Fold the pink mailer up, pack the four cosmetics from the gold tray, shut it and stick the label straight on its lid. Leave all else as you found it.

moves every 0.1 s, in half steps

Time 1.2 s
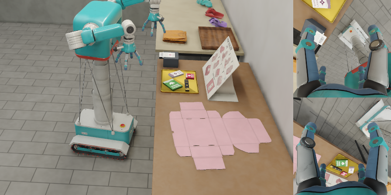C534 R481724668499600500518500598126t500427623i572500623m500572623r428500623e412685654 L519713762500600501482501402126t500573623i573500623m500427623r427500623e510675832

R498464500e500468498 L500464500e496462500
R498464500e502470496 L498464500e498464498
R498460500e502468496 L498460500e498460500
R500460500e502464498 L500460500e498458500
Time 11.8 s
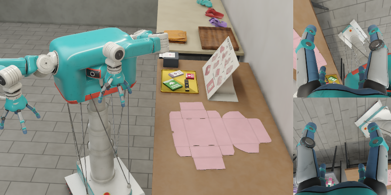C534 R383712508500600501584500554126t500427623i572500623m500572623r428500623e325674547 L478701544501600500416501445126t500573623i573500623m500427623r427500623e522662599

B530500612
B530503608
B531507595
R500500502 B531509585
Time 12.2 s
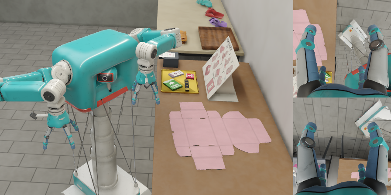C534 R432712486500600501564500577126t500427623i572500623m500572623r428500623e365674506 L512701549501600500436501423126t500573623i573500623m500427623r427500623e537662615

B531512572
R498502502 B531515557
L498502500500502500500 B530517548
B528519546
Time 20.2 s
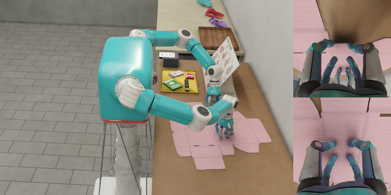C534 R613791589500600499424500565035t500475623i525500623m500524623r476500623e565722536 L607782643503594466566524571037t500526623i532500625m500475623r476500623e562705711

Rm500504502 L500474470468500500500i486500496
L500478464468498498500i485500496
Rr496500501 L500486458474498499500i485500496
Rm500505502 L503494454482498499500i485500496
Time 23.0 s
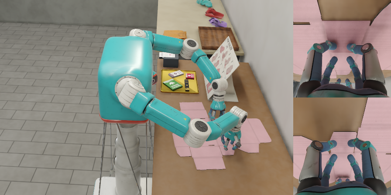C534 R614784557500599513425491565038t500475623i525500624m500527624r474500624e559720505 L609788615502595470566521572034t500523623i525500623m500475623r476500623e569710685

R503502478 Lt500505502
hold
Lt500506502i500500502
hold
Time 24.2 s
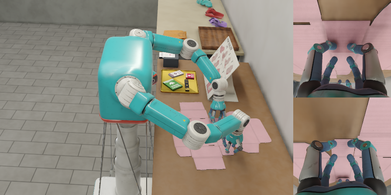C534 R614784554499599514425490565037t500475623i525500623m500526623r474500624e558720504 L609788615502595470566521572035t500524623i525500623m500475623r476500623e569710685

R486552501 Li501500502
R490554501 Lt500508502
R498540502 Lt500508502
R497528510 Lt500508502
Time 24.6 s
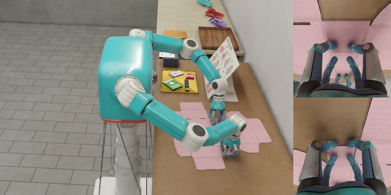C534 R613791554499599514425490565036t500477623i524500622m500526623r474500624e557723504 L609788615502595470566521572036t500525623i524500623m500475623r476500623e569710685

R495528518t500498501
R495528526t500498501i502500501 Li502500502
R494526528i502500502
R492526530t500497502r499500500 Lt500507503
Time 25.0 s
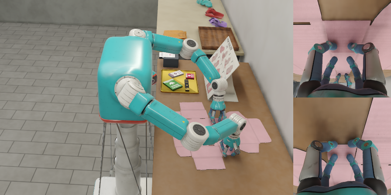C534 R613791556500599512425492565034t500477622i526500622m500524623r476500623e558723506 L609788615503595470566521572036t500525623i524500623m500475623r476500623e569710685

R492526532t500496502 Li503500502
hold
hold
Ri498500503
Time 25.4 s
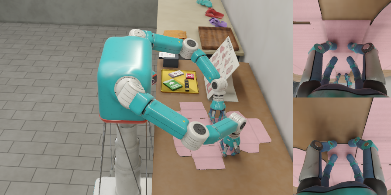C534 R613791556500599511425493566035t500476623i527500622m500524623r475500623e558723507 L609788615503596471566520572036t500525623i524500623m500475623r476500623e569710685

Rt500496502m500502501 Li504500502
R491526526
R491518518i497500502
R489510509i496500502m500499500
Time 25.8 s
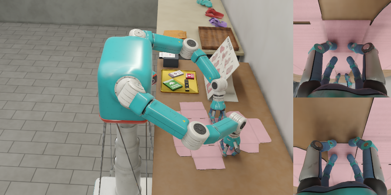C534 R613791556500599511424493565038t500474624i527500624m500526624r475500623e559723507 L609788615503596471566520573036t500525623i524500623m500475623r476500623e569710685

R490504507512500503500i496500501 Li505500502
R493496510514502501500t500499500i496500501
R495488512518502501500t500502499i495500500
R497480512520500503500i494500498
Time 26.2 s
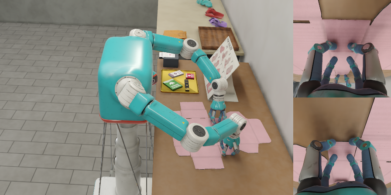C534 R612789557499598518425487564039t500473624i530500627m500525623r475500623e557723503 L609787615503595470566521572036t500525623i524500623m500475623r476500623e569709685

R499474514524500501500i491500497
R499472516526500501500i489500496
R497472522528500502500i486500495
R497472526530500504500i485500494 Lt500507502i505500501
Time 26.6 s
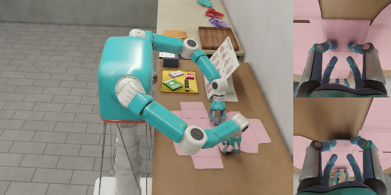C534 R612783558498594534424476561037t500474624i533500626m500525623r475500623e555723499 L609787615503596471566520572036t500525623i525500623m500475623r476500623e569709685

R496474532532500504500i483500494
R496480538532502502500i481500494
R495488546528502502500t500501500i480500494 Lt500506502i505500502
R495496554520500501500i479500494
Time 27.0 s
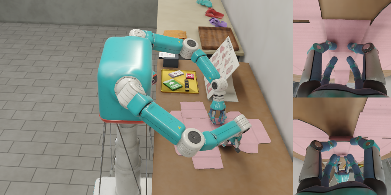C534 R612775562497586551425464556035t500476623i529500623m500525623r475500623e553724497 L609788615503596471566520573036t500525623i525500623m500475623r476500623e569710685

R495510556i482500495
R491524554502500504500t500496502i501500501
R487536549492500506500i509500504
R485546547482498505500t500489505i511500504
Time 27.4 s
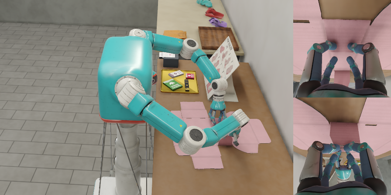C534 R612773573499585552425465556026t500485618i514500619m500525623r475500623e555724502 L609788615503595470566520572036t500525623i525500623m500475623r476500623e569710685

R488552539478498505500t500486507i513500505
R488558531478500505500t500483508i515500506 Lt500505503i506500503
R489562523478502505500t500480509i518500507
R487566517480502507500t500478509i521500507
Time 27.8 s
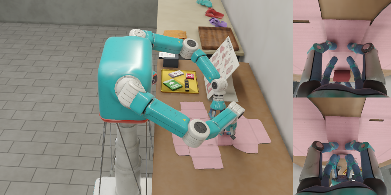C534 R610781581498593538425474560037t500474624i522500622m500525623r475500623e560724511 L609787615503595470566521572036t500525623i525500623m500475623r476500623e569710685

R498534530488500501500t500498500i513500503 Lt500505502
R501532524490500499500t500506498i504500501
R501536514t500509497i495500499
R502536508498500500500t500506498i492500498
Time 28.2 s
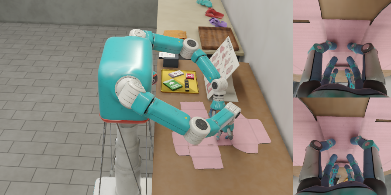C534 R610787586497595531425478562038t500473624i532500624m500525623r475500623e561726518 L609787615503595470566520572036t500525623i525500623m500475623r476500623e569709685

R502532506i491500499
R502528506i492500500
Ri493500500
R500526508504500500500t500499501
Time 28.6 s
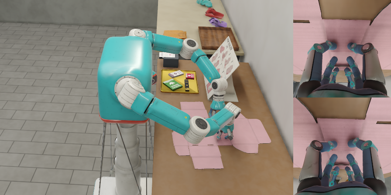C534 R610788585498596529425480563034t500477622i525500622m500525623r475500623e562726519 L609787615503595470566520572036t500525623i525500623m500475623r476500623e569710685

R498518506t500498501i496500501 L498516500t500504501
R494488494498502502500t500497502i498500502 L495486514504502502500
R493454478492504502500i500500502e501478474 L494454530510504503500
R497436452488502499500t500498502i502500501 L495436550512504501500t500499500
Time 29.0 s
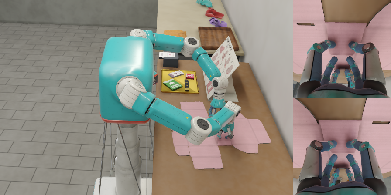C534 R610784583498597526426481565036t500475623i521500623m500525623r475500623e562724516 L609783618502597474567518572039t500528624i529500625m500475623r476500623e570705687

R492444433486500499500t500499500i503500500 L488444563514502501500t500497499i498500499
R471460436488500499500t500501500 L470462562512500501500i496500498
R445474451490500499500t500501499 L445476549510500501500t500498499i495500498
R411484475490500499500 L410482533510500501500
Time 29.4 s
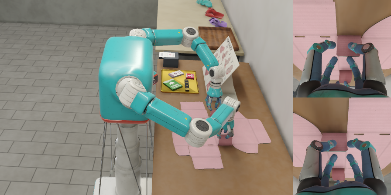C534 R604775570499599517426488566036t500475624i524500623m500525623r475500623e559717504 L603774631501599483567512573037t500526623i527500624m500475623r476500623e568695698

R386490502490500499500i501500500 L385488522508500500500
R376504527488500501500 L376504527
R379520543488500501500e502508504 L378520539e479488549
R381526553488500501500e508532535 L379526545
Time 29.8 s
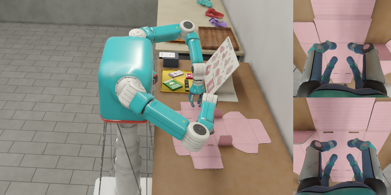C534 R578775574500600509426494567036t500475623i525500623m500525623r475500623e557718500 L577774637502599486567509574036t500525623i525500623m500475623r476500623e564690709

R385528552488500499500 L383528546
R397542544488500499500 L398542538
R420550536492500500500 L418552531
R455536522496500502500 L455536518
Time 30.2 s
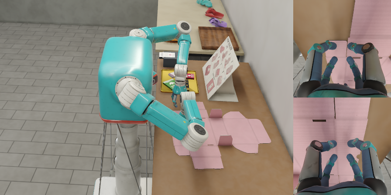C534 R557783584500600501426500567036t500475623i525500623m500525623r475500623e558729511 L555782646501599486567510573036t500525623i525500623m500475623r476500623e560696717

R486514507 L486514505
L498504500
hold
R498502500
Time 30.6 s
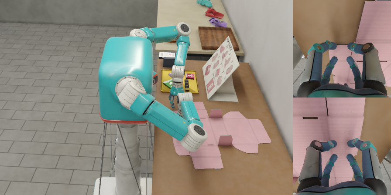C534 R555784585500600500426500567036t500475623i525500623m500525623r475500623e558730512 L553783646501599486567510573036t500525623i525500623m500475623r476500623e559698718

hold
hold
R496500500 L500504500
hold
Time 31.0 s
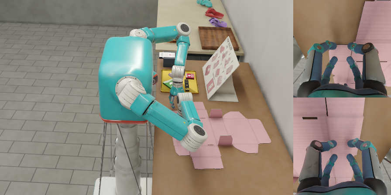C534 R554784585500600500426500567036t500475623i525500623m500525623r475500623e557730512 L553783646501599486567510573036t500525623i525500623m500475623r476500623e559698718

hold
hold
R500526500 L498522498
R500550500 L498542498e505522490
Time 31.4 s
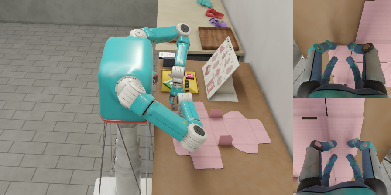C534 R554786585500600500426500567036t500475623i525500623m500525623r475500623e557731512 L553785646501599486567510573036t500525623i525500623m500475623r476500623e560699717

R500552500 L498542498e505522486
R500540500 L498532496500502500500e502520492
R498534498m500501500 L499520490
Rm500502501 L501514484500500502500
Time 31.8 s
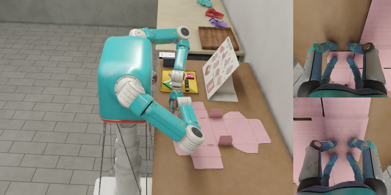C534 R555791585500600500426500567035t500475623i525500622m500524622r475500622e556733512 L553790646502599487568509573036t500525623i524500623m500475623r476500623e560703715

Rm500500501r501500500 L501514478
Rt500506498i491500498m500491498r509500497 L501514478
Rt500513495i482500493m500482493r518500493 L499514482i502500501
Rt500519491i475500487m500474487r526500487 L501514486t500501502
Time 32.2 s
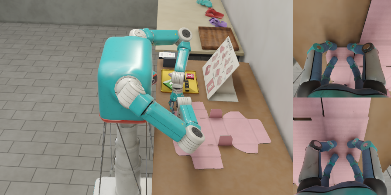C534 R555791585501600500426501567031t500477621i520500621m500521621r482500620e556733512 L553791642501599488568508573035t500524622i524500622m500476623r476500623e562704712

Rt500517493i479500489m500478489r519500490 Li502500502
Rt500493505i514500506m500514506r486500506 Lt500502502r499500500
Rt500481511r481500509 Lt500503502
Rt500477512i518500509
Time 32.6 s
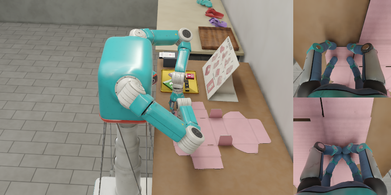C534 R555792585501600500426500567008t500489616i511500617m500510617r489500617e555734512 L553790642501599488568508573034t500523623i525500623m500475623r475500623e562704711

Rt500476510i517500507m500518507r483500507 Li500500502
R500528494t500475509i517500507m500518507r483500507 Lt500504502
R502532494t500473508i518500506m500519506r482500506
R502534494t500471508i519500507m500520507r482500506
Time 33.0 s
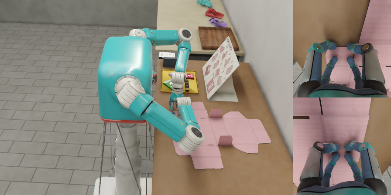C534 R554791586501600501426500567019t500484619i517500619m500517619r483500620e555734513 L553790642501599488568508573034t500523623i525500623m500475623r475500623e562704711

Rt500470508i520500507m500521507r480500506 Lt500505502i500500502
R503536490498502502500t500470507i521500507m500521507r480500506
Rt500471506i521500506m500521506r481500505
Rt500472505i522500506m500522506r483500505 L499514488t500506502
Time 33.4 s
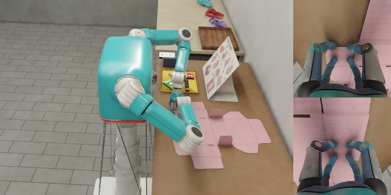C534 R554791586501600501426500567031t500476622i521500622m500521622r476500622e556733513 L553790642501599488568508573034t500523623i525500623m500475623r475500623e562704711

Ri522500505m500522505r484500504 L499510488
Ri522500505m500522505 L497506488
Rt500479504i522500505m500522505r485500504 L497500490492498502500
Rt500481504i522500505m500522505 L497494490488498501500i499500501
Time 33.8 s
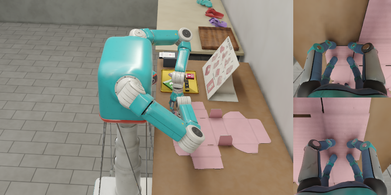C534 R554791586501600501426500567038t500472623i523500622m500523622r474500623e556733513 L553790642501599487568509573038t500527624i527500624m500475623r475500623e562704712

Rt500482504 L497486490482500501500t500502500
Rt500484503i522500504m500522504 L499478490480500501500t500497499i495500499
Rt500486503i522500504m500522504r488500503 L501472488478498499500t500496498i493500498
Rt500487503i522500504m500522504 L501470484474498499500i491500497e480484535
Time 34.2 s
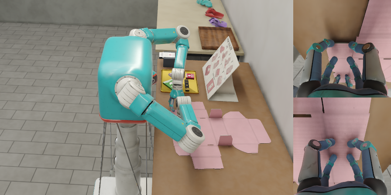C534 R555790586501600501426500567040t500471624i524500623m500524623r473500624e556733513 L553785641502597475568517571038t500527624i532500626m500475623r475500623e558702719

Rt500489503i522500504 L501470480472500500500i488500496
Rt500490503m500522504r489500503 L499470474470500500500i485500496
Rt500491503 L500472468468498500500i483500495
Rt500492503r490500503 L500476462468498500500i481500495
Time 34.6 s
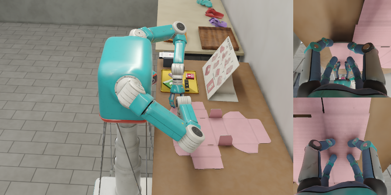C534 R555790586501600500426501567041t500471624i525500623m500525623r473500624e556733513 L553778639502590457568530566036t500525623i534500624m500475623r475500623e554699726

Rt500493503r491500503 L503482454472498498500i480500495
Rt500494502 L505492448478498499500t500499500i489500497m500502499r503500499
R504504496500500500500t500495502r492500503 L506504498502500500500t500494498i487500496m500512495r512500495
Rt500496502 Lt500490497i487500495m500521491r521500491
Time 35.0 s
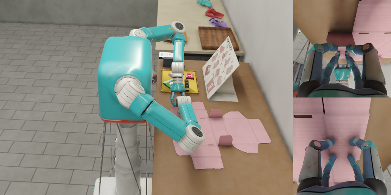C534 R555790585501600500426501567051t500468626i534500625m500532625r469500626e556733513 L553774634502586449569536563029t500521621i520500620m500478622r478500622e552699727

Rt500504499i511500502m500513502r501500500 Lt500487494i484500492m500523488r523500488
Rt500507497i499500500m500505500r508500497 L494502500t500489495i486500494m500515492r516500492
Rt500507497i496500500m500502500r509500497 Lm500506496r507500496
Ri493500499m500498499r507500497 Lt500514507i515500508m500483508r483500508
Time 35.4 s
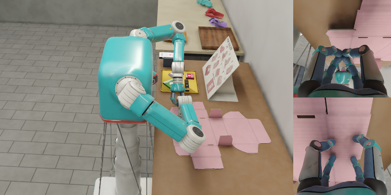C534 R556790586501600500426500567053t500473624i539500626m500539626r472500625e556733513 L553775635502587450569535564002t500509616i508500615m500494615r493500615e552699728

Ri490500498m500495499 Lt500516507i517500508m500481508r482500508
Ri488500498m500492499 Lm500483507
Ri487500498m500490499 Lt500505502i507500503m500492503r492500503
R500510498i490500498m500488499 L499504516504500500500t500507501i508500501m500491501r491500501
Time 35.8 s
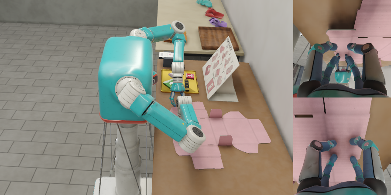C534 R555790586501600501426500567049t500475623i529500624m500537625r475500623e556733513 L553775635502586450569535563034t500524623i523500623m500477623r477500623e552699728

R502514498i495500499m500487498 L498506540508498500500t500506500r493500500e485476519
R502516496i499500499m500485497 L497508554512498501500
R504518494m500485497 L499512554512500501500i503500500
R504518492m500486497 L499520546514500501500
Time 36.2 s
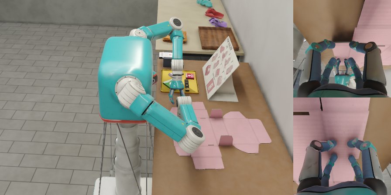C534 R555790586500600502426499567041t500475623i524500623m500529623r475500623e556733513 L553776646502590456568531566046t500530623i529500623m500470623r471500623e548695733

R504518494m500488498 L500532538518500501500
R502518494m500492499 L500542532520500501500
Rm500501501 L501550526520498501500e515518483
Rt500499501i502500502m500505502r500500501 L499538516514498501500
